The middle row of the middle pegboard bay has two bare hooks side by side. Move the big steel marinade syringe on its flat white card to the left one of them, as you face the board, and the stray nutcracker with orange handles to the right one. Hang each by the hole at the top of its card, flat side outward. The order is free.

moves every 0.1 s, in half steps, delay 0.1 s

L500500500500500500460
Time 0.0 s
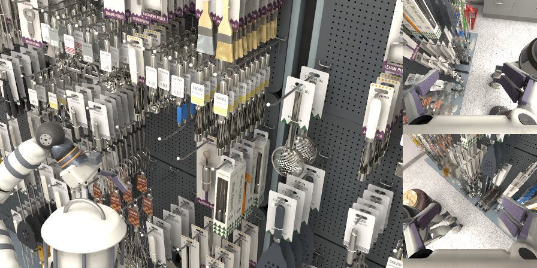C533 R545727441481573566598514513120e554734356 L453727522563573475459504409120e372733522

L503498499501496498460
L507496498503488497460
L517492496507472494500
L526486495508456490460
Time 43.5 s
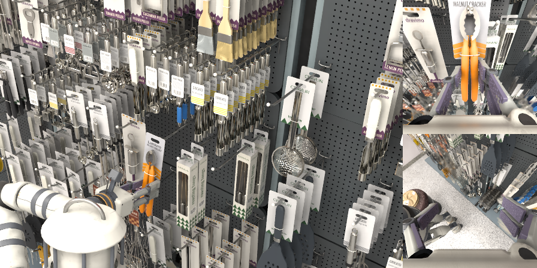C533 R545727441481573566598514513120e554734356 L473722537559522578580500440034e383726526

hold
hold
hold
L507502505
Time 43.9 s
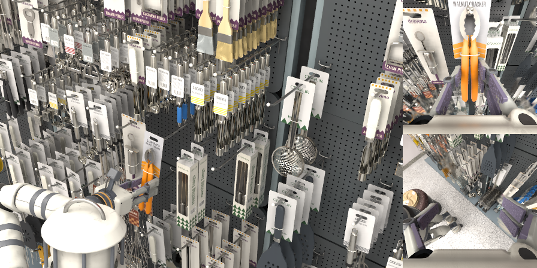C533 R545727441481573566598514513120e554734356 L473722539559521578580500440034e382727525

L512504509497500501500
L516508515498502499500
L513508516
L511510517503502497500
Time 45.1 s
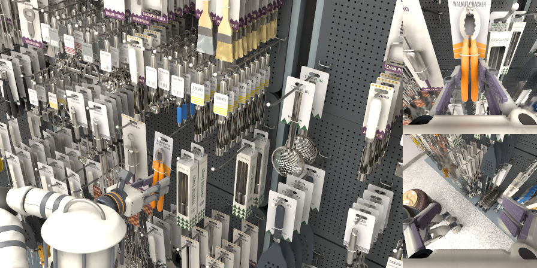C533 R545727441481573566598514513120e554734356 L480728548562516577578500438034e383732528

L517504524503502497500
L523502530504504495500
L528502539507504494500
L534500550509506493500
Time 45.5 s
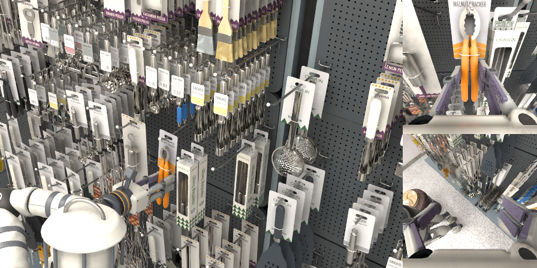C533 R545727441481573566598514513120e554734356 L484729552563513576577500436034e384734528

L538500557509506493500
L541502561510506491500
L541502561510506491500
L536502552509506493500
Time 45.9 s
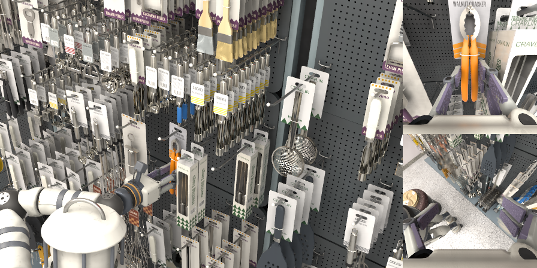C533 R545727441481573566598514513120e554734356 L492729565567504574575500433034e388737530

L528500543507504494500
L517500524
L507500509503502499500
hold
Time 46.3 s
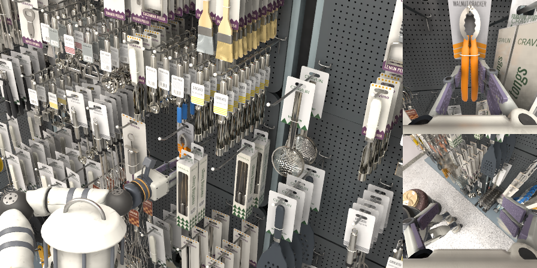C533 R545727441481573566598514513120e554734356 L496729570568500573573500432034e390738531

hold
hold
L500500500500500500520
hold
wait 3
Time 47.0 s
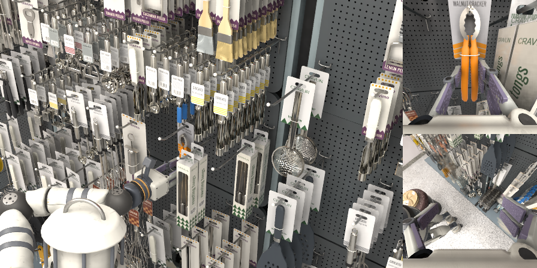C533 R545727441481573566598514513120e554734356 L496729570569500573573500431034e390738531

hold
hold
hold
L496500494
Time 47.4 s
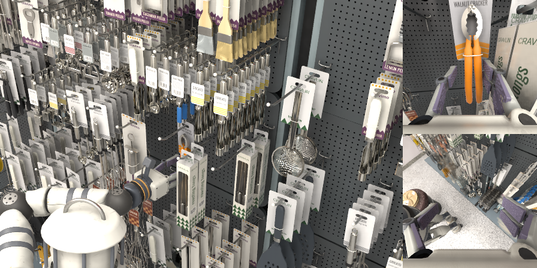C533 R545727441481573566598514513120e554734356 L496729570569500573573500431054e390738531

L488500487
L475500471
L459498456
L447500443498498499500
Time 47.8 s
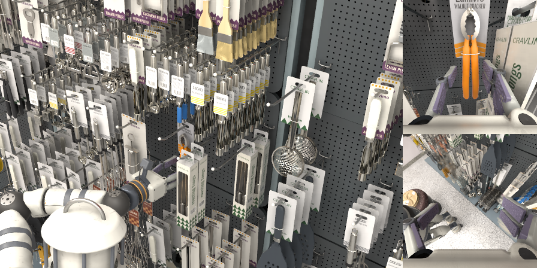C533 R545727441481573566598514513120e554734356 L493729567569500573573500431054e386739530

L441500436497498501500
L444500433494494504500
L448500435485488511500e488486491
L469494436484484513500
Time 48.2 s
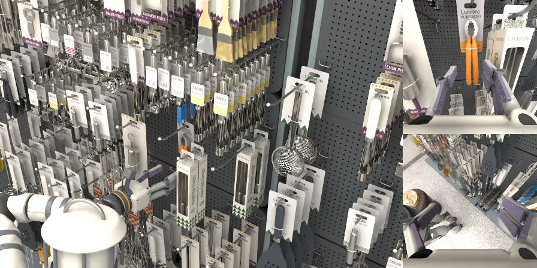C533 R545727441481573566598514513120e554734356 L483729556568501574574500432054e379739528

L497484435490486509500
L534472434502490501500
L561462436512494492500
L572462457515498489500
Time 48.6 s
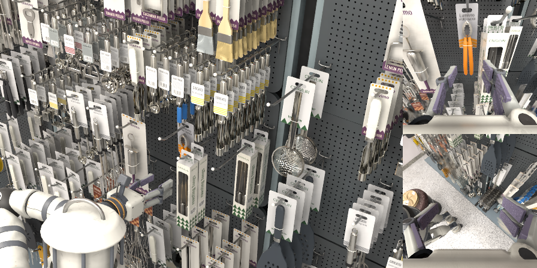C533 R545727441481573565598514513120e554734356 L483726542560508579579500439054e392729529

L566474491512500492500
L550486521
L536496535
L528500534
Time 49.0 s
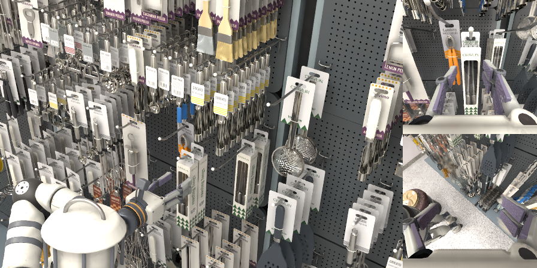C533 R545727441481573566598514513120e554734356 L493721540560500580580500440054e402727530

L523502530
L515500521
L506500511
hold
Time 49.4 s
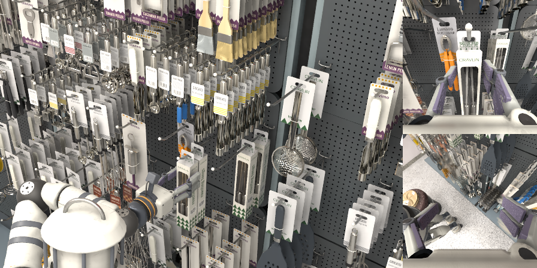C533 R545727441481573566598514513120e554734356 L498721546560500580580500440054e404728531

hold
hold
L500500500500500500484
hold
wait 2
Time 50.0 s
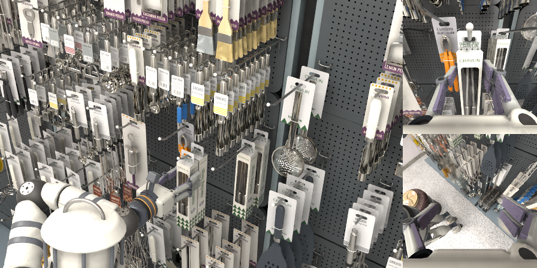C533 R545727441481573566598514513120e554734356 L498721546560500580580500440054e403728531

hold
hold
hold
hold
L494498493497500501500
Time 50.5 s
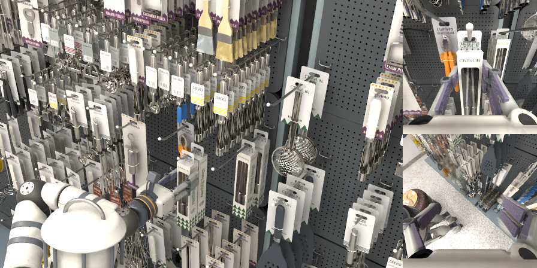C533 R545727441481573566598514513120e554734356 L498721546560500580580500440042e403728531

L487496484494500504500
L482496476488500508500
L478496472487500510500
L482494474488500508500
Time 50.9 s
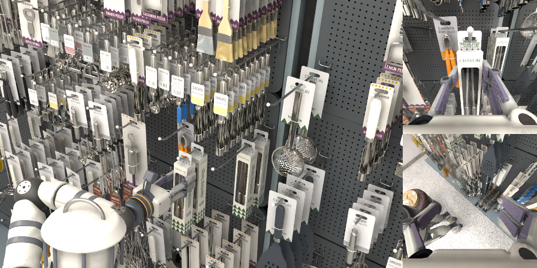C533 R545727441481573566598514513120e554734356 L495721543560507580580500440042e402726530

L485490479493500506500
L489486483495500502500
L489486485497500503500
L487486484
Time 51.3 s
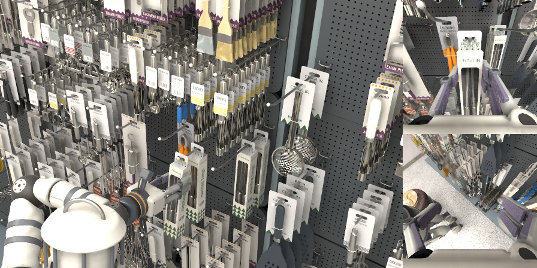C533 R545727441481573566598514513120e554734356 L492719539560513579580500439042e401722529

L487488484497500503500
L488488482
L488488482495500502500
L486488480
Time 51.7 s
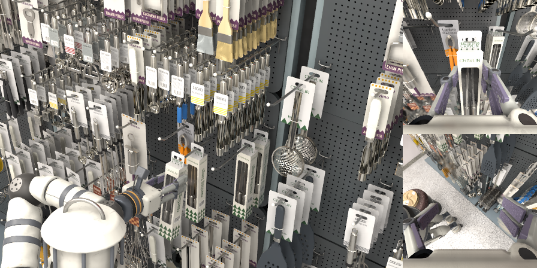C533 R545727441481573566598514513120e554734356 L490716536560516578580500439042e400720527

L488488476
L499490463
L517492451
L549486440
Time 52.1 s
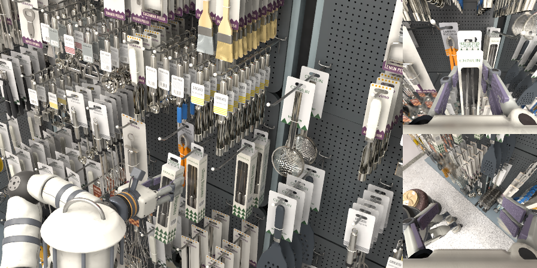C533 R545727441481573566598514513120e554734356 L489715530560517578579500439042e401718526

L572480436
L580480443
L571482455
L556488470e562488479
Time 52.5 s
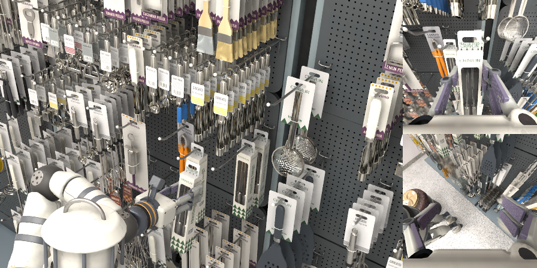C533 R545727441481573565598514513120e554734356 L503711518559517579580500440042e420708520

L543494484
L524500494
L509500499
hold
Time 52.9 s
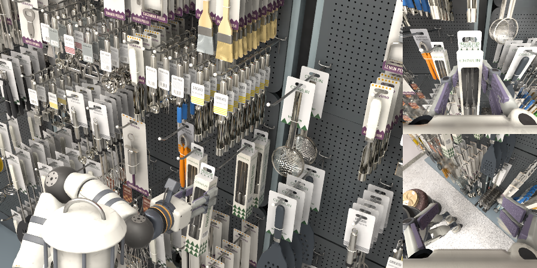C533 R545727441481573566598514513120e554734356 L509711516560517578580500440042e426708518

hold
hold
L505504508
L511508515499498502500
L514510520
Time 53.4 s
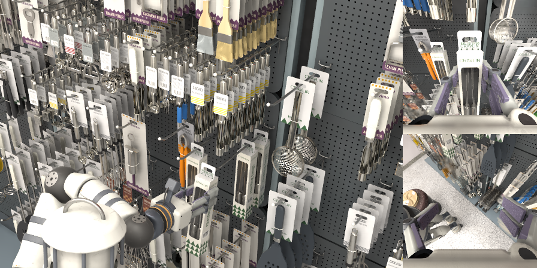C533 R545727441481573566598514513120e554734356 L509711517560517578580500439042e426708518

L512510518502500501500
L511510515503500497500
L509510514503500497500
L511510515
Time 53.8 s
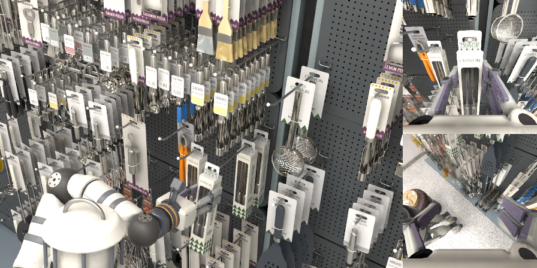C533 R545727441481573566598514513120e554734356 L512713521559516579580500440042e427710519

L509510514503500499500
L509510514503500497500
L510510513
L511510515503500499500
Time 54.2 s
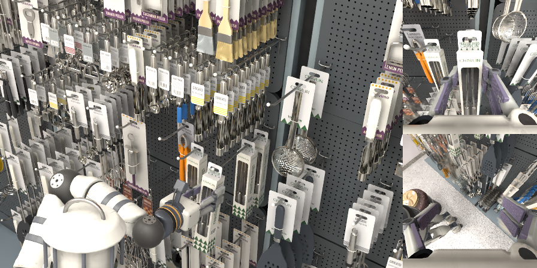C533 R545727441481573566598514513120e554734356 L514715523559514579580500440042e427711520

L511510515503500499500
L512506518503500497500
L514502518503500497500
L517500522503500497500
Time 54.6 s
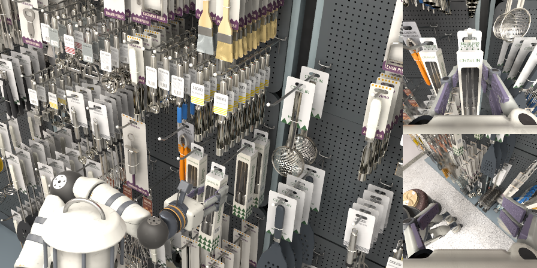C533 R545727441481573566598514513120e554734356 L516717526559512580580500440042e428713521

L520500525505500498500
L525500535506502496500
L530502544508502495500
L533502547508500495500
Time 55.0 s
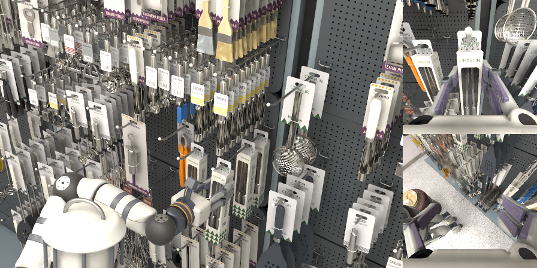C533 R545727441481573566598514513120e554734356 L520717532560508580580500440042e429715522

L534502545508500495500
L530500539507500494500
L522500532506502496500
L512500520
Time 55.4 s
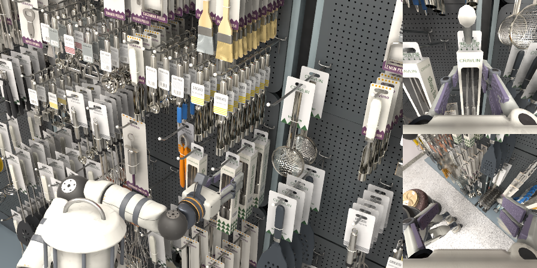C533 R545727441481573566598514513120e554734356 L527717541560501580580500440042e432719523

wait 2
L500500500
hold
L500500500501500498516
hold
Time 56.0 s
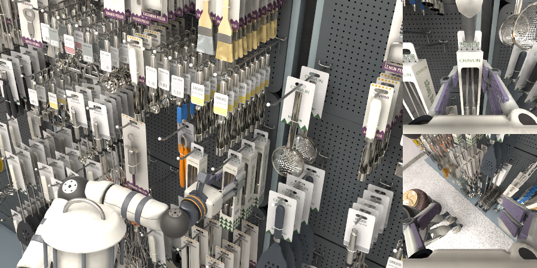C533 R545727441481573566598514513120e554734356 L528717542560500580580501440042e431719523

hold
hold
hold
hold
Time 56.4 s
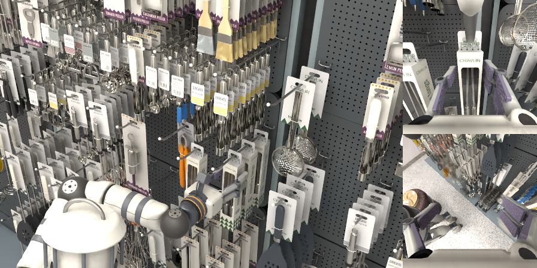C533 R545727441481573566598514513120e554734356 L528717542560500580580500440058e431720524

L496500494
L488500482
L472500461
L458500443
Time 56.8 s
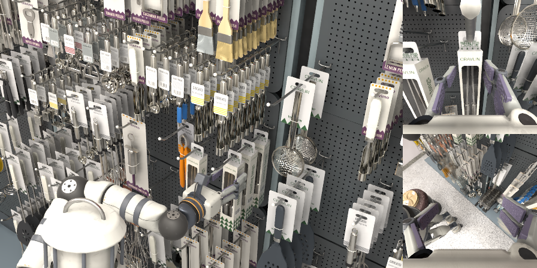C533 R545727441481573566598514513120e554734356 L526717540560500580580500440058e431719524

L446500428
L441500419499498502500
L432502437
L419508475
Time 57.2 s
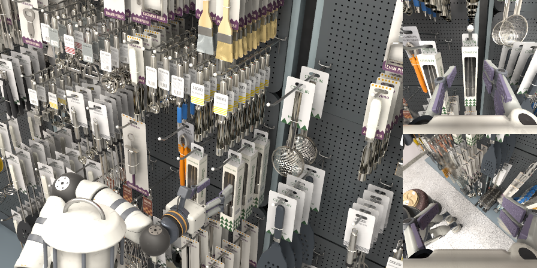C533 R545727441481573566598514513120e554734356 L514717525561500580580501439058e427715522

L408514522
L402518554
L417516571
L448514580
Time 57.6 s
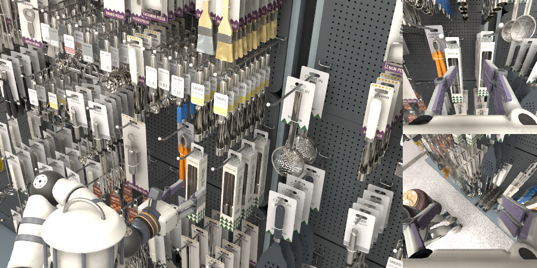C533 R545727441481573566598514513120e554734356 L497720532560500580580501440058e409720528

L488510581
L523506580
L540500569
L540500556
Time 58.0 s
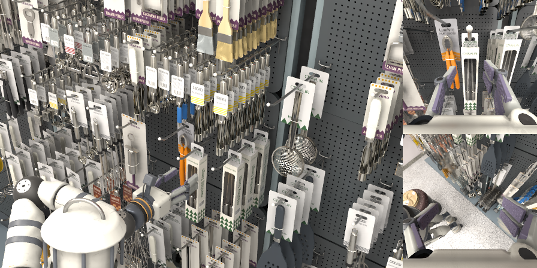C533 R545727441481573566598514513120e554734356 L497721546560500580580501440058e402724529

L533500543
L526500533
L519500522
L510500513
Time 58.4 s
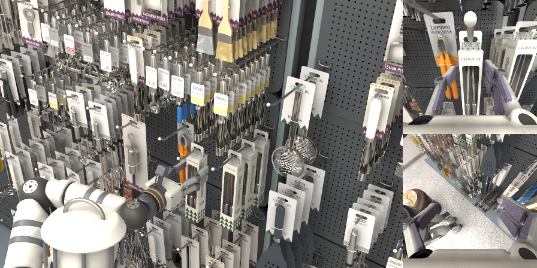C533 R545727441481573566598514513120e554734356 L504721554560500580580501440058e406726530

hold
L500500500
hold
L500500500500500500481
hold
L500500500
hold
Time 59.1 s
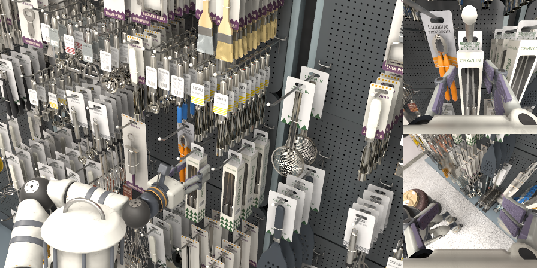C533 R545727441481573566598514513120e554734356 L504721555560500580580501440058e406726530

hold
hold
hold
hold
